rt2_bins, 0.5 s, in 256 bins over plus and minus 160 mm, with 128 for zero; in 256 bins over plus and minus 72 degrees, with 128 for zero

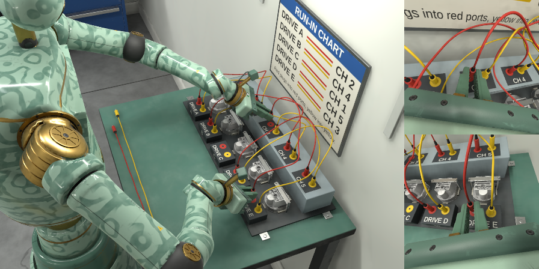R 515 -214 73, 78 19 -60, 24 -97 0, 11. L 681 16 118, 76 -27 -59, -34 -94 0, 11. Base. Camera 124 -855 1052, 25 66 -71, 94 -35 0

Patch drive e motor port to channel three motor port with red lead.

0 130 129 115 128 128 128 255 130 127 115 128 128 128 255 128 128 128
